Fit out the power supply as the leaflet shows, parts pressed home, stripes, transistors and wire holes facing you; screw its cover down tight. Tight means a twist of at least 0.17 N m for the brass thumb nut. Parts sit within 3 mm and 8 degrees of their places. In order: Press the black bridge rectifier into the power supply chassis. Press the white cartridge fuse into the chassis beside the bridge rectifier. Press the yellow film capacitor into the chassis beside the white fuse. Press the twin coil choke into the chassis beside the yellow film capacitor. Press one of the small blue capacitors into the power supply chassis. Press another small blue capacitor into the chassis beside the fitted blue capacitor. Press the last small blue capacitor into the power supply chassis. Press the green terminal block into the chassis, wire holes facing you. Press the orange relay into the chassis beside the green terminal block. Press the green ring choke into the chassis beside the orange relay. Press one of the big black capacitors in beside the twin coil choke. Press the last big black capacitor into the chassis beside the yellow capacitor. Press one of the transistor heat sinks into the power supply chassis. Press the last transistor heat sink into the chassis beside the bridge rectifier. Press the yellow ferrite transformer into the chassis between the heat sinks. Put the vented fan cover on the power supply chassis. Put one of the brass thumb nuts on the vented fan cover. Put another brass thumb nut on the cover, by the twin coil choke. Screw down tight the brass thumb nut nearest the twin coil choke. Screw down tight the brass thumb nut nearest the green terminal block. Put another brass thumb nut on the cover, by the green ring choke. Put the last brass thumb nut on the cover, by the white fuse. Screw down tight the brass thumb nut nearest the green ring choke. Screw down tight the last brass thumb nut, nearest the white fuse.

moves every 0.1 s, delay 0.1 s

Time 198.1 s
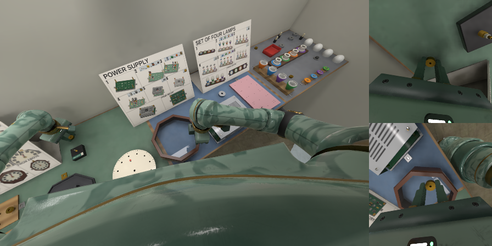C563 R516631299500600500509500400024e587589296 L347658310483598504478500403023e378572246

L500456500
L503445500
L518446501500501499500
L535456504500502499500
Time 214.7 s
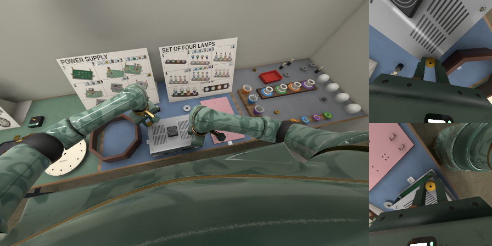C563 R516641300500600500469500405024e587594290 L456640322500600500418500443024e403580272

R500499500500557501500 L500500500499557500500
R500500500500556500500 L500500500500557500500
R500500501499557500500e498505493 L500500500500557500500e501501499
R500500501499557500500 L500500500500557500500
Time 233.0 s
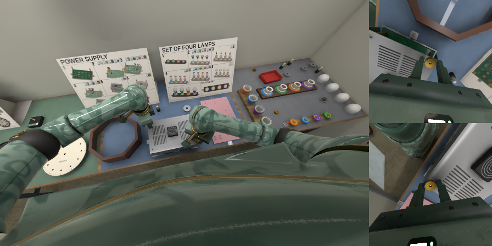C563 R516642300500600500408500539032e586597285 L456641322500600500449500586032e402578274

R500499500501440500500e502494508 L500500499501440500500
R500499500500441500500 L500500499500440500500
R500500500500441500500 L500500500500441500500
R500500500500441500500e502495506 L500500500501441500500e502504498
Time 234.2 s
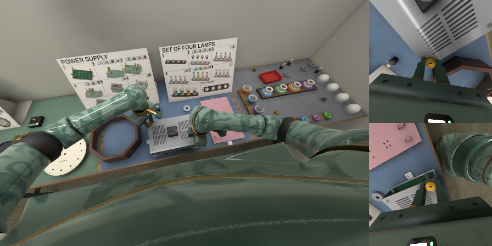C563 R516642300500600500500500400024e588592292 L456641322500600500440500420024e403579273

R500500500500541500500 L500500500500542500500
R500500500500550500500e498506493 L500500500500550500500
R500500500500554500500 L500500500500554500500
R500500500500554500500 L500500500499553500500
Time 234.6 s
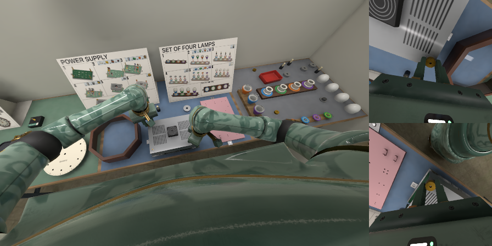C563 R516642299500600500442500418024e587593290 L456641322500600500405500469024e403579273

R500500500499554500500e498506492 L500500500499554500500
R501500501499554500500 L500500500499554500500
R501500501500554500500 L500499500500554500500
R501500501500554500500e498506492 L500499500500554500500
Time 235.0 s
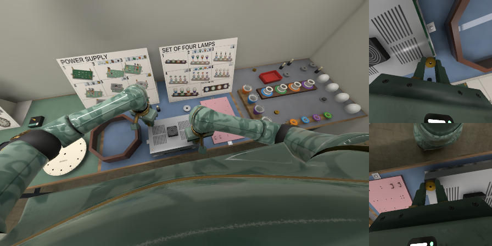C563 R516642299500600499402500483024e586595288 L456641322500600500411500545024e403578274

R501500501500554500500 L500499500499554500500
R501500501500554500500 L500499500499554500500
R501500501500555500500e498505491 L500499500499554500500
R501500501500555500500 L500499500499554500500
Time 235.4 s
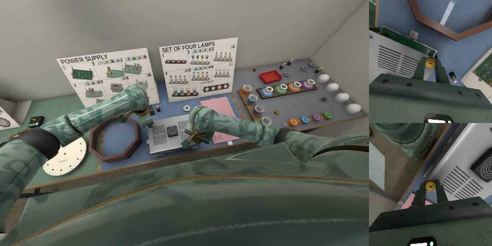C563 R515642299500600499418500557024e586597285 L456641322500600500468500595024e403578274

R501500501500554500500e497506490 L500499500499554500500
R502500500500553499500 L500499500499554500500
R502500500500548499500 L500499500499548500500
R502500500500542500500e497505491 L500499500500541500500
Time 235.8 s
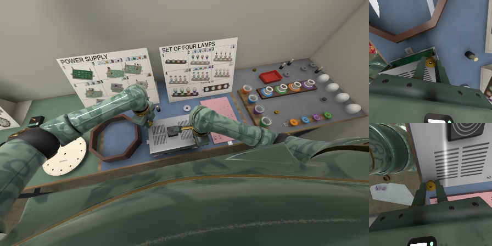C563 R515642299500600500480500598024e584600281 L456641322500600500543500590024e402577274

R502500500500536500500 L500499500500536500500
R502500500500533500500 L500499500500533500500
R501500500499532499500 L500499500500532500500
R501500500499532499500e496504493 L500499500499532500500
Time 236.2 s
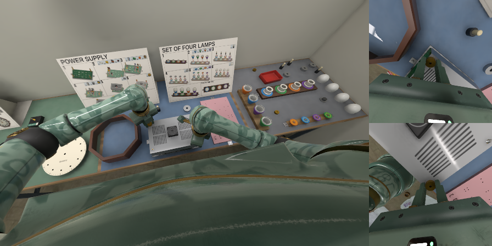C563 R515642300499600500532500595024e583601278 L456641322500600500582500558024e402577274

R501500500500532500500 L500499500499532500500
R501500500500531500500 L500499500500531500500
R501500500500523500500 L500499500500524500500
R501500500500516500500 L500499500500516500500
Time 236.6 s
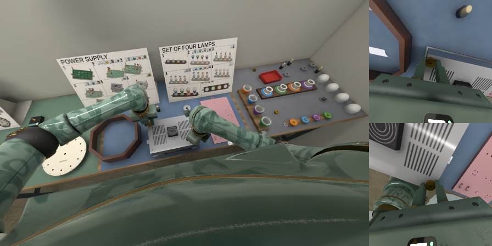C563 R515642300500600500569500572024e582603275 L456641322500600500598500517024e402576275

R500500500500495500500 L500500500500495500500
hold
hold
hold
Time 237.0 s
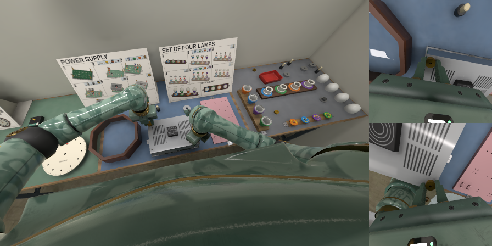C563 R515642300500600500568500573023e581603275 L456641322500600500598500518023e402576275

hold
L500499500500512500500
L500498500500525500500
L500498500500533500500
L500498500500532500500
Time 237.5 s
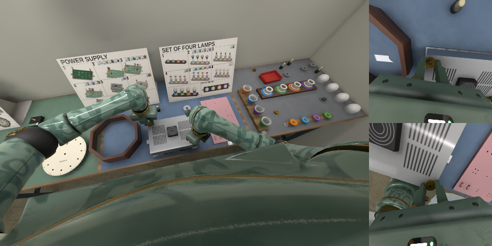C563 R515642299500600500568500573023e582603275 L456641322500600500600500502023e402576275

L500498500500525500500
R500500500500500500500 L500500500500498500500
hold
hold
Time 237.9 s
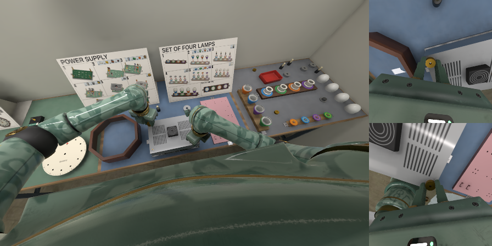C563 R515642299500600500568500573023e582603275 L456641322500600500597500476024e402576275

hold
hold
R500499500500512500500 L499499499500511500500
R500499500500525500500 L499499499499523500500
R501499500500531500500 L499499500499531500500
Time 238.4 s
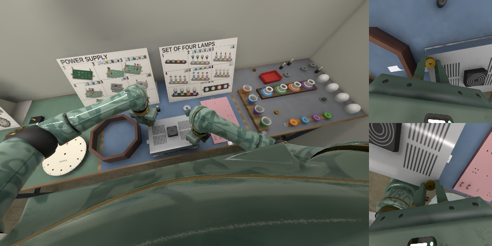C563 R515642299500600500572500570023e581603275 L456641322500600500597500476024e402576275

R501499500500532500500e495504492 L499499500500533501500
R500499501500531500500 L499499500500532500500
R500499501500530500500 L499499500500529500500
R501499501500520500500 L499499500500519500500
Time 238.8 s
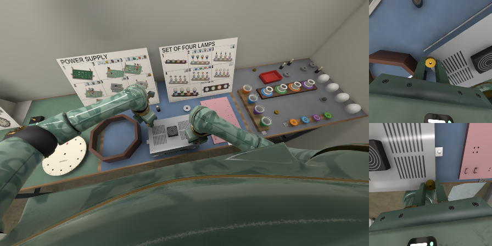C563 R515642299500600500594500533024e580604272 L456641322500600500578500437024e402576275

hold
R501499500
hold
hold
R501499500500510499500
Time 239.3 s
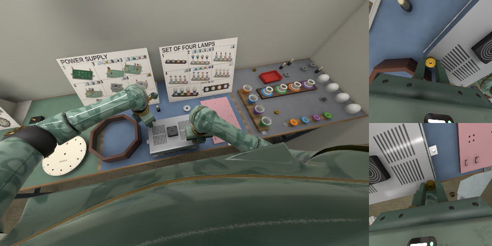C563 R515642300499600500599501516024e579605271 L456641322500600500566500425024e401575275

R501499500500519499500e495503493
R501499500500524500500
R501499500501524500500
R501500500501525500500
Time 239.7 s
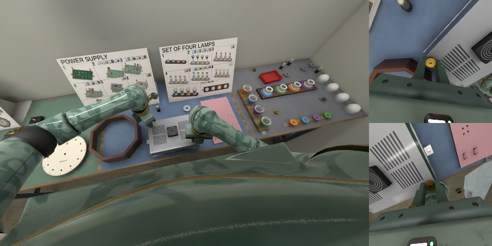C563 R515642299500600499600500494024e578606269 L456641322500600500566500425024e402576275

R501500500500524500500
R501500500500515500500
hold
R501500500500501500500
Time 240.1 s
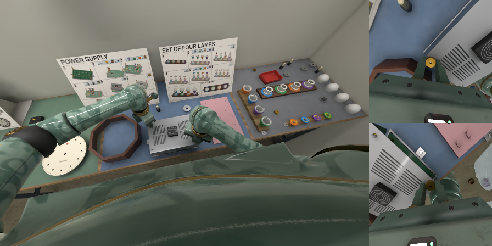C563 R515642300499600500594501465024e576607266 L456641322500600500566500425024e402576275

hold
R501500500500501499500
R501500500500506499500
R501500500500511500500
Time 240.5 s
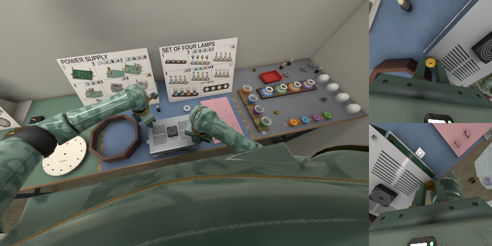C563 R515642300500600500593500463024e576607266 L456641322500600500566500425024e401576275

R501500499500514500500
R501500499500514500500
R501500499500514500500
R501500499500514500500
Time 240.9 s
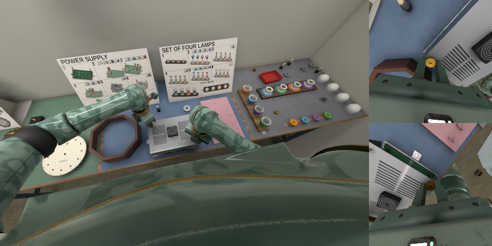C563 R515641300500600500584500446024e575608265 L456641322500600500566500425024e401576275

R500500500500500500500 L500500500
hold
hold
hold
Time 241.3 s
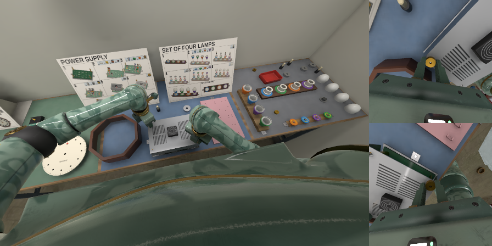C563 R515642300500600500582500443024e575608264 L456641322500600500566500425024e401576275

hold
R500500499500500500500 L500500500500500500512
R500500499500506500500 L500499500
R501500499500513500500 L500498500
R501500499500516500500 L500493499
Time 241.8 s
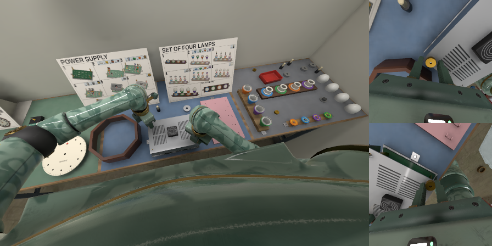C563 R515641300500600500580500440024e575608264 L456641322500600500566500425036e402576275

R501500499500515499500 L501490499
R501500499500510499500 L501492500
hold
hold
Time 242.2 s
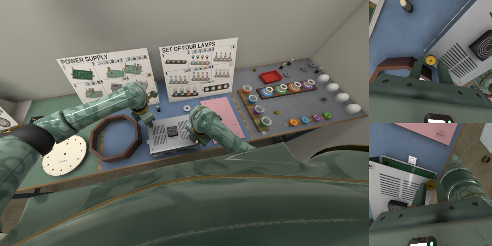C563 R515641300500600500569500427024e573609262 L456638322500600500566500425036e401574276

R501500499500501500512
hold
R501499499 L500499499
R500499500
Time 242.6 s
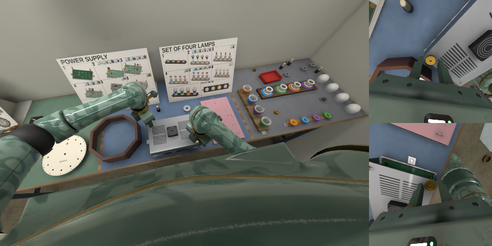C563 R516642299500600500568500427036e573609261 L456638322500600500566500425036e401574276

R499498500
R500494500
R500489500e493501498 L501498500
R501488501e483504487 L502490499
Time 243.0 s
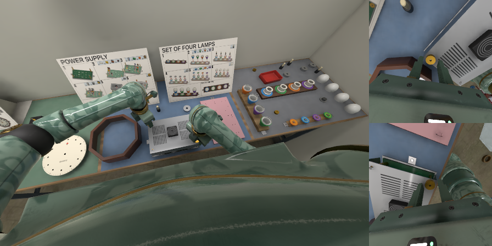C563 R516640299500600500568500427036e572609261 L456638322500600500566500425036e401574276

Re483504485 L503483499
R501498500500500500500 L502487499
L501495500
hold
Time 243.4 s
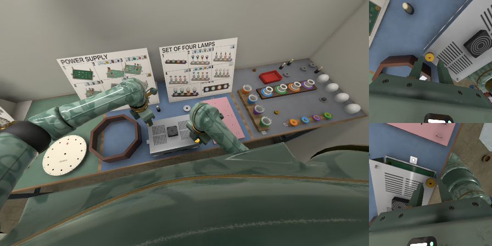C563 R516637300500600500568500427036e567610257 L457633322500600500566500425036e400572277

R500500499
hold
hold
hold
hold
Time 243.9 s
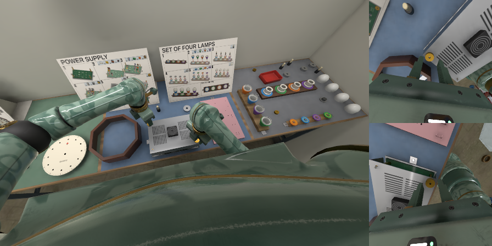C563 R516637300500600500568500427036e567610257 L457633322500600500566500425036e400572277

hold
R508499506501498499505e511498509 L506499498500492500505
R518498514502495498500e525494520 L514499495500482500500
R532497525503491497500e543486533 L525499492500469500500
R543496533503487497500e555476540 L532499490500458500500
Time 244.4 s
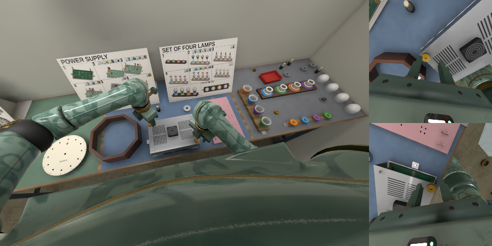C563 R521637303502600502572500430041e572609261 L461633320500600499578499437041e401572278

R550495540504486497500e555473532 L538498488501451501500
R552495542505485496500 L539497488501449501500
R552494542506485496500 L539497487501448500500
R552495542506485497500 L539498487500448500500
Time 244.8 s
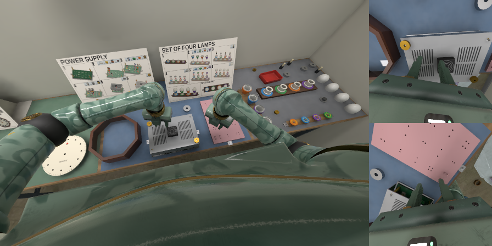C563 R541635320506599509584500446041e592599273 L476632316500600500600500502041e409572283

R551495542506485497500 L539498487500448500500
R551495542507485497500 L539498488500448500500
R552494542507485497500 L539498488501448500500e531502508
R551495541507485498500 L539498487501449500500
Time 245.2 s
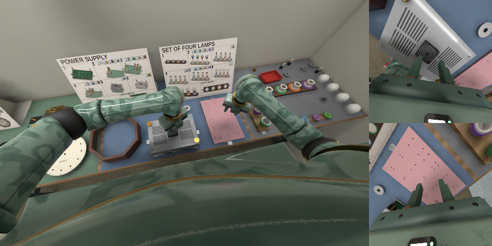C563 R562634338507598519594500465041e605591274 L492631310500600500572500569041e421572288

R545495537507487498500 L535498488500453500500
R539496532506489498500 L530498490500459500500
R528497523504491499500 L522499493500470500500
R518498515503494499500 L514499495500481500500
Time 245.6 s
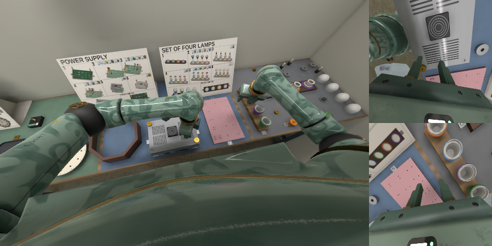C563 R580632353505596528598500483041e612584275 L506631306500600500517500598041e434572291

R509499507502497500500 L507499497500490499500
hold
hold
hold
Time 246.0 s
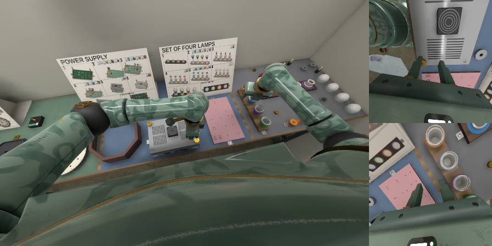C563 R584631356504595530599500487041e614582275 L509631305500600500504500600041e437571291

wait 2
B500499501
B500495503
B501489505
B501483508
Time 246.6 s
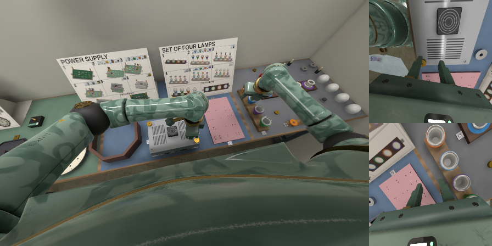C563 R584631356504595530599500487041e615582275 L509631305501600500505500600041e438572291

B502478511
B502472514
B502467516
B503462518
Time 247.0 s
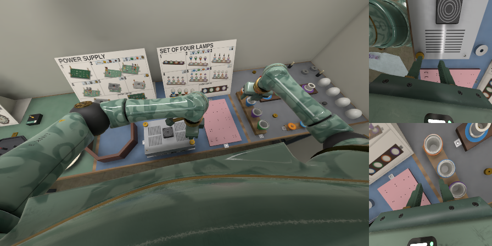C563 R584631356504595530599500487041e614582275 L509631305501600500505500600041e438572291

B503458520
B503454522
B504451524
B505448525
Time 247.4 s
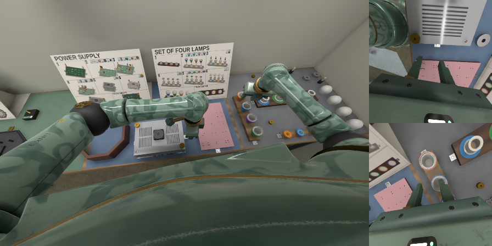C563 R584632356504595530599500487041e614582275 L509631305501600500505500600041e437572291

B505446526
B504445526
B504445527
B505445527
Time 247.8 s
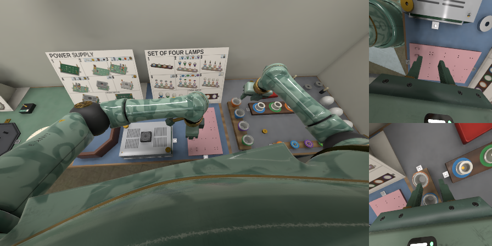C563 R583632356504595530599500487041e614582275 L509631305501600500505500600041e437572291

B505445526
B504447525
B504449525
B504452524
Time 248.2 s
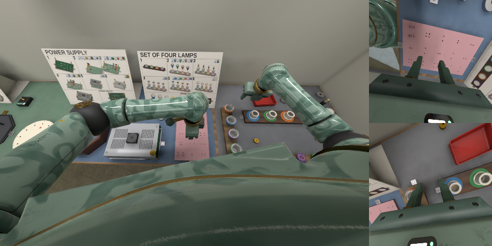C563 R583632356504595530599500487041e614582274 L509631305501600500505500600041e437572291

B504455522
B503459519
B503463518
B502469515
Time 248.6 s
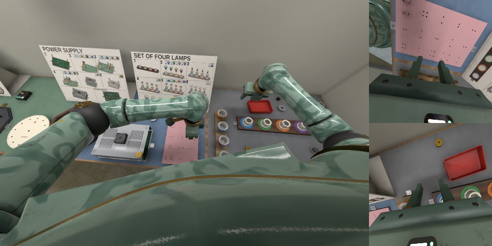C563 R583632356504595530599500487041e614582275 L509631305501600500505500600041e437571291

B502473513
B501479510
B501484508
B501490505
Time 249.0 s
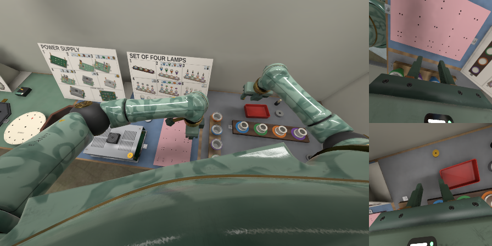C563 R583632356504595530599500487041e614582275 L509631305500600500505500600041e437572291

hold
hold
hold
hold
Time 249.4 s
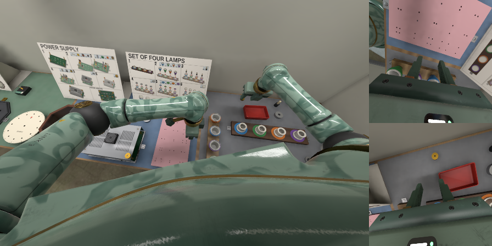C563 R583632356504595530599500487041e614582275 L509631305501600500505500600041e437571291

hold
hold
hold
R504503509
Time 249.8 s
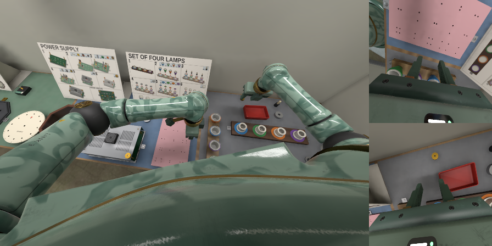C563 R583632356504595530599500487041e614582275 L509631305501600500505500600041e437572291

R511507521
R519512537
R523517546
R519528539
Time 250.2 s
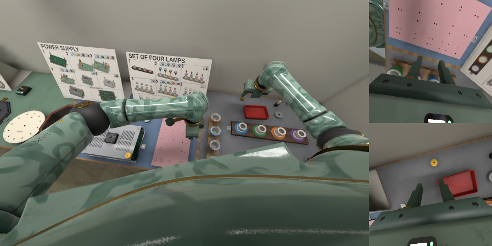C563 R588635364504595530599500487041e610583280 L509631305501600500505500600041e437572291

R511537524
R506534511502499499500
R502524503
R501512500
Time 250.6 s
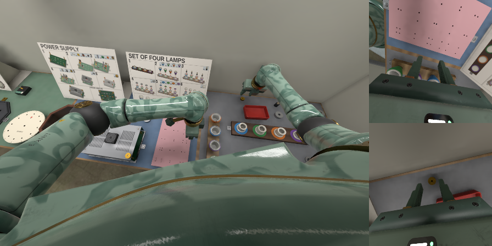C563 R593648376503595530599500487041e602586288 L509631305501600500505500600041e437572291

hold
R500500500
hold
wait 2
R500503499
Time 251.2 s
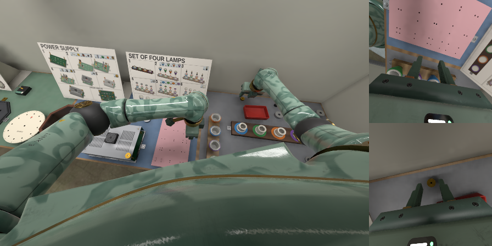C563 R593651376504595531599500488041e601586288 L509631305501600500505500600041e437572291

R500507499
R500512500
R500514500
R500512500
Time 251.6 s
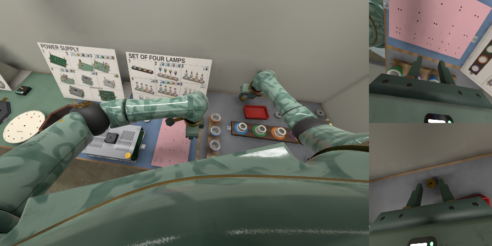C563 R593655376504595531599500488041e599587288 L509631305501600500505500600041e437572291

R500508500
hold
hold
hold
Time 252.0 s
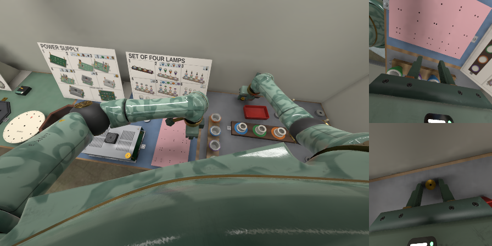C563 R593658376504595531599500488041e598588289 L509631305501600500505500600041e437572291

R500500499500501500472
hold
hold
hold
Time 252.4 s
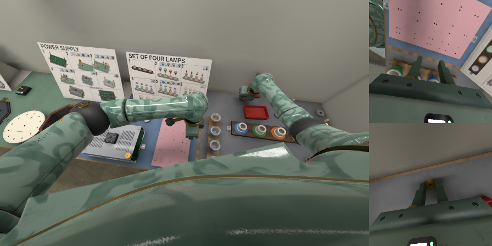C563 R593658376504595531599500487024e598588289 L509631305501600500505500600041e437572291

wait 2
R500488500 L500500500500491500500
R500474500 L500500500500481500500
R500456499 L500499500500468500500
R500445497499499500500 L501499499501456500500
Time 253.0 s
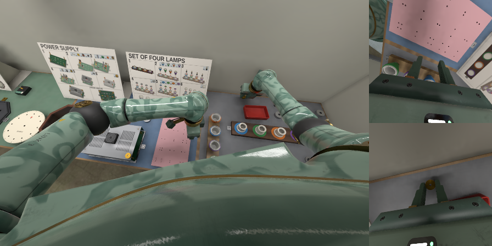C563 R593651376504595531599500487024e600587288 L509631305501600500487500599041e437571291

R497447484495499501500 L501499500501449500500
R493460469490500502500 L501499500500448500500
R490479455486500502500 L500500500500452500500e501499501
R488492447484500502500 L500500500500458500500
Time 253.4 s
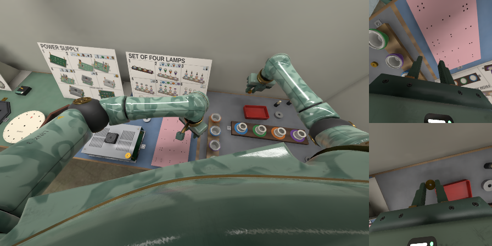C563 R591632367503597524599500487024e608582285 L509631305501600500425500566041e438569292

R488499448485500502500 L500500500500469500500
R490500455486500502500 L500499500500479500500
R492501467489500502500 L500499499500489500500
R495500478493500501500
